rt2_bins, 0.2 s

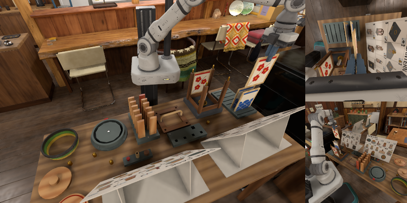R 442 531 371, 0 1 -100, 96 27 1, 3. Base. Camera 1044 -35 693, -74 4 -67, 7 100 -2

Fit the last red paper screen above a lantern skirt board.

0 125 99 153 128 128 128 255 128 128 128
